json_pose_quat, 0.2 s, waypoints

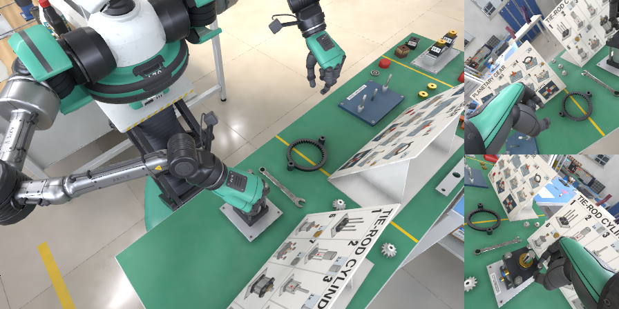R 514 -27 152, -10 10 -99, 82 58 -3, 8, tips 15 30 124, 15 64 126, 6 42 72, -10 41 65, -21 39 57. L 421 319 212, 1 0 -100, -100 9 -1, 11, tips 15 -28 124, 15 -65 125, 6 -43 74, -10 -40 66, -22 -39 59. Base. Camera 756 -223 733, -50 34 -80, 65 76 -8
{"right": {"position": [0.514, -0.027, 0.152], "rotation": [0.067, -0.460, -0.885, -0.020], "gripper": 0.008, "thumb": [0.015, 0.030, 0.124], "index": [0.015, 0.064, 0.126], "middle": [0.006, 0.042, 0.072], "ring": [-0.010, 0.041, 0.065], "little": [-0.021, 0.039, 0.057]}, "left": {"position": [0.421, 0.319, 0.212], "rotation": [0.004, -0.675, 0.737, -0.003], "gripper": 0.011, "thumb": [0.015, -0.028, 0.124], "index": [0.015, -0.065, 0.125], "middle": [0.006, -0.043, 0.074], "ring": [-0.010, -0.040, 0.066], "little": [-0.022, -0.039, 0.059]}, "base": [0.000, 0.000, 0.000]}

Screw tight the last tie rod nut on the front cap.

{"right": {"position": [0.515, -0.027, 0.152], "rotation": [0.075, -0.297, -0.952, -0.012], "thumb": [0.014, 0.030, 0.124], "index": [0.015, 0.063, 0.125], "middle": [0.006, 0.043, 0.073], "ring": [-0.010, 0.040, 0.066], "little": [-0.021, 0.039, 0.059]}, "left": {"middle": [0.006, -0.043, 0.073], "little": [-0.021, -0.039, 0.059]}, "base": [0.000, 0.000, -0.001]}
